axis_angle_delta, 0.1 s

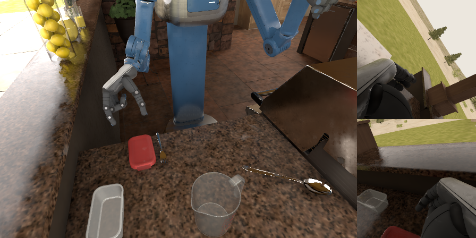R 657 -475 1058, 66 13 -74, 11 -99 -7, 66, tips 22 5 178, 22 121 180, 8 62 103, -14 57 93, -31 56 83. L 686 101 1429, 23 -97 -4, -95 -24 19, 136, tips 21 15 175, 30 -148 177, 6 -149 178, -18 -150 173, -40 -147 146. Camera 1276 -420 1510, -76 17 -63, 26 97 -4

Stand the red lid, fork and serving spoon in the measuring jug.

right position: 0.6 1.9 -3.9; rotation: -0.39 0.79 -0.48 8.4; gripper: 7.8; thumb: 0.0 -0.6 -0.2; index: -0.1 1.2 -0.1; middle: 0.0 0.0 0.2; ring: -0.1 0.0 0.1; little: 0.1 0.0 0.1
left position: 0.0 0.0 0.0; rotation: -0.47 -0.80 -0.36 0.1
